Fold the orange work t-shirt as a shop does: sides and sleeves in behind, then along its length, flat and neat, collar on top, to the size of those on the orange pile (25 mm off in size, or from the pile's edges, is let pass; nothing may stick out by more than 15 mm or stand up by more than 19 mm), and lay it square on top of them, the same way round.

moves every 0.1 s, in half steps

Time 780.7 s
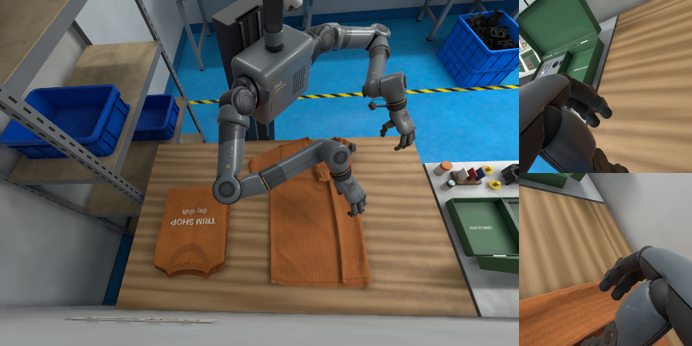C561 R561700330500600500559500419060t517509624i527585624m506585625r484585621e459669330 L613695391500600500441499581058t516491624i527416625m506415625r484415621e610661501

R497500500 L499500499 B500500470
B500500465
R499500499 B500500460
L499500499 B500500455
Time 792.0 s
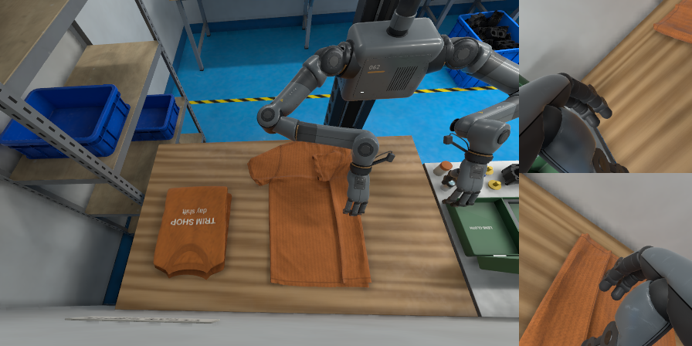C561 R567701329500600500484500401060t517509624i527585624m506585625r484585621e495670403 L646696335500600501517499599059t516491624i527416625m506415625r484415621e722661414

B503500496
B501500488
B502500477
L497502497 B504500465
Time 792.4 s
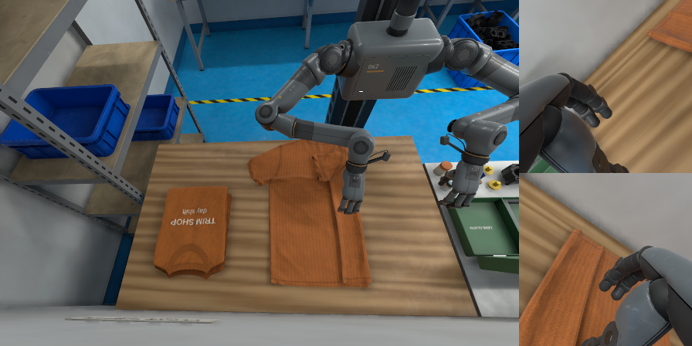C561 R561700331500600500480500402060t517509624i527585624m506585625r484585621e493670406 L641695332500600501521499598059t516491624i527416625m506415625r484415621e721661409

R496502498 B506500455
B507500447
L497498500 B507500440
B508499433
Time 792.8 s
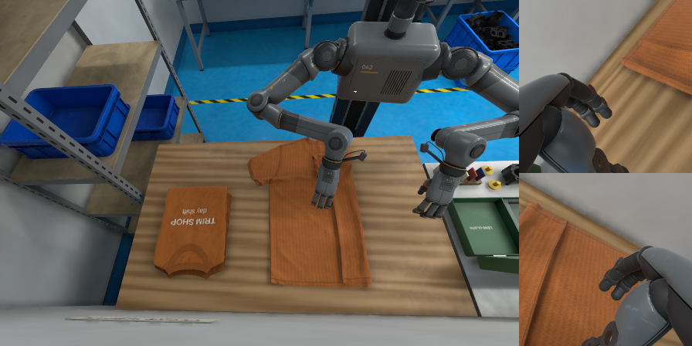C561 R539701337500600500464500407060t517509624i527585624m506585625r484585621e485670421 L617696325500600501537499593059t516491624i527416625m506415625r484415621e710661388

R499500501 B509499428
B509499424
L499500501 B509499422
B509499421
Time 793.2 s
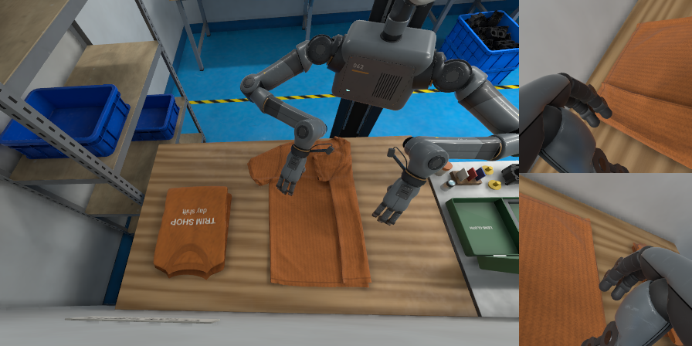C561 R510701351500600500443500418060t517509624i527585624m506585625r484585621e477670445 L584696321500600501558499582059t516491624i527416625m506415625r484415621e690661362

B510499422
B509499424
B509499428
B508499433
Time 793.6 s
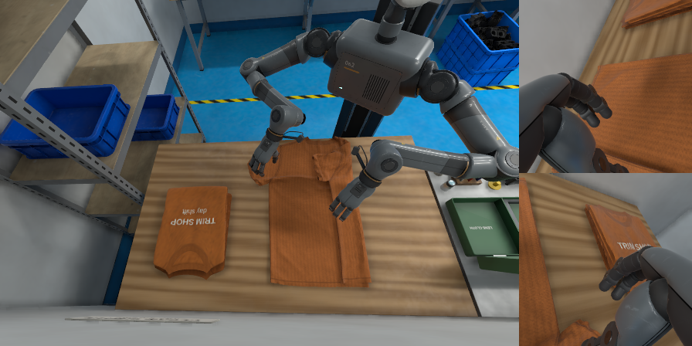C561 R486701372500600500426500433060t517509624i527585624m506585625r484585621e476670471 L551696326501600501575499566059t516491624i527416625m506415625r484415621e663661341

B508499440
B506499447
B505499456
B504500466
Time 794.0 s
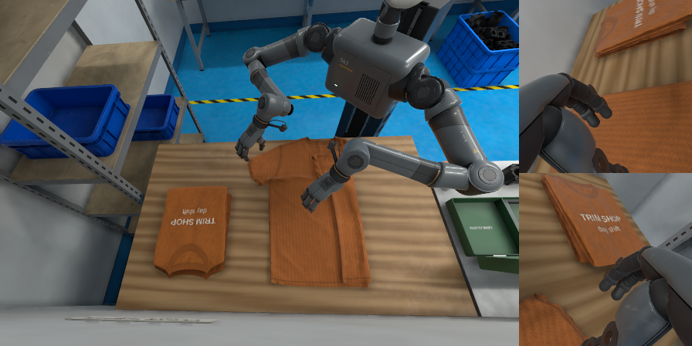C561 R473701388500600500416500445060t517509624i527585624m506585625r484585621e479670489 L530696333501600500584499554059t516491624i527416625m506415625r484415621e642661330

R501498499 B503500476
L503500497 B502500486
R503500497
hold
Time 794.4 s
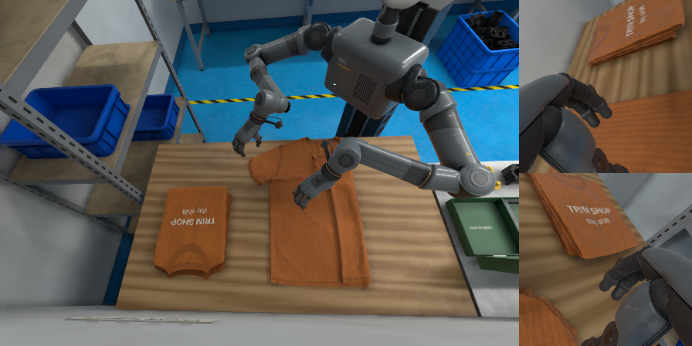C561 R471701392500600500414500448060t517509624i527585624m506585625r484585621e480670494 L526696334501600500586499551059t516491624i527416625m506415625r484415621e635661327

hold
hold
hold
R500504497500502500500 L492502483499502501500
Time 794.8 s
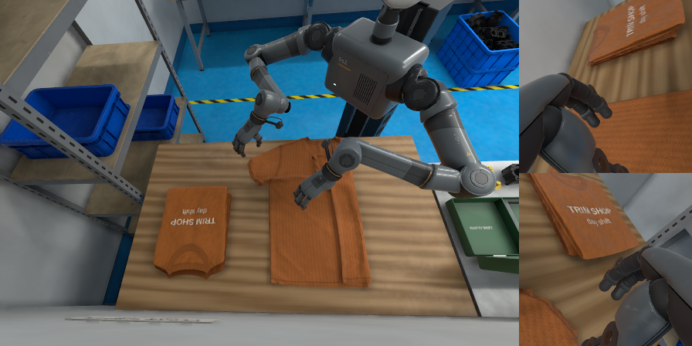C561 R471701392500600500415500448060t517509624i527585624m506585625r484585621e480670494 L526696334501600500586499551059t516491624i527416625m506415625r484415621e635661327

R500508494500504500500 L485504465
R502510493500504500500 L478506455500504503500
R502512493500506500500 L474510448498506504500
R502514493500506500500 L473512444498506504500
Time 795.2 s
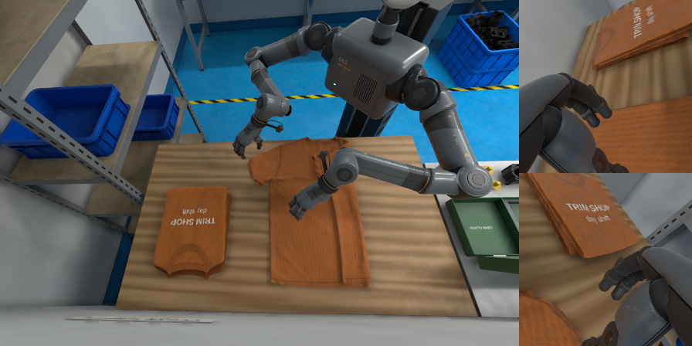C561 R471703390500600500412500452060t517509624i527585624m506585625r484585621e480671492 L521697323499600499588502548059t516491624i527416625m506415625r484415621e634662327

R500516492500506500500 L471514439498506504500
R500516492500508500500 L467516435497506503500
R502518490500508500500 L465518432496506504500
R502520490500506500500 L463520430497506506500
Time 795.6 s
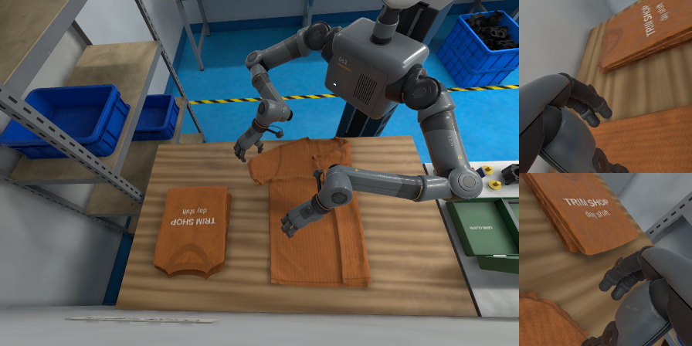C561 R471707388500600500410500457060t517509624i527585624m506585625r484585621e481674489 L514701309496600498590505543059t516491624i527416625m506415625r484415621e628663327

R500520492500506500500 L463522430498506504500
R502520493500506500500 L462524432498506504500
R502522493500506500500 L462524432497506503500t501500500r500501500
R502522493500506500500 L462526435497506503500i500501500m500501500
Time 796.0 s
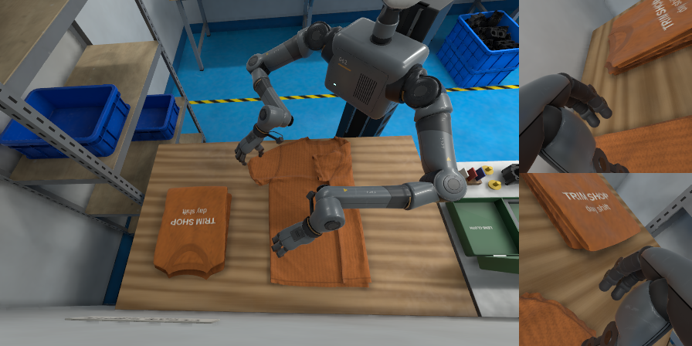C561 R471712386500600500408500461060t517509624i527585624m506585625r484585621e482676486 L505706293494600497592507539059t517491624i527416625m506415625r484416621e619665326

R502520493500506500500 L462528437500506503500
R502520493500506500500 L463530439500506503500t500495500i500503500
R502520496500506500500 L466532442497504503500t500499500i500501500m500501500
R502520496500504500500 L470530449499504501500
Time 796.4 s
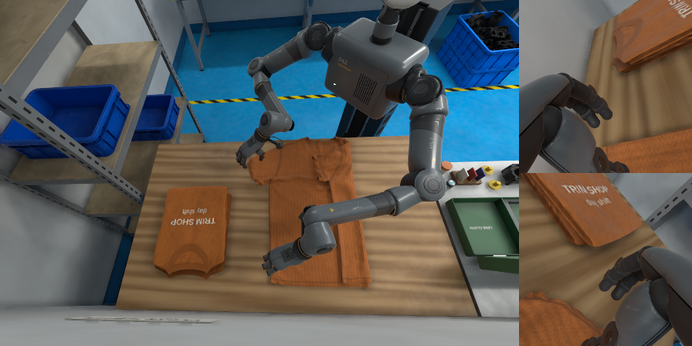C561 R472716385500600500406500465060t517509624i527585624m506585625r484585621e483679484 L498713280493600498593508535055t517488624i527417625m506416625r484416621e606667328

R502516496500504500500 L471528456499504501500
R500514497 L473526462
R500512497500502500500 L479522468499502501500
R501508499 L488512481
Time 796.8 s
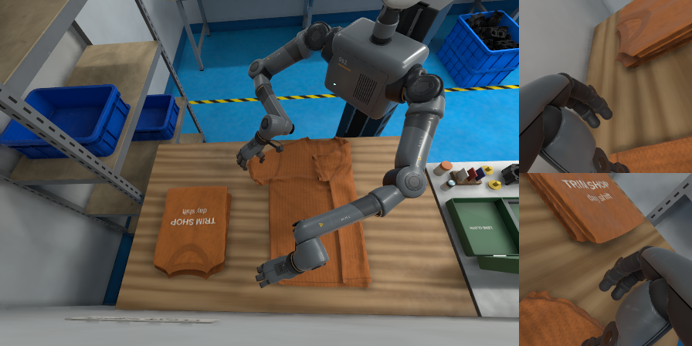C561 R472719384500600500406500467060t517509624i527585624m506585625r484585621e484680483 L493718273492600498594508533056t517489624i527417625m506417625r484416621e594666330

hold
hold
hold
R494504500i500499500r500498500 L499506499500502497500r500502500
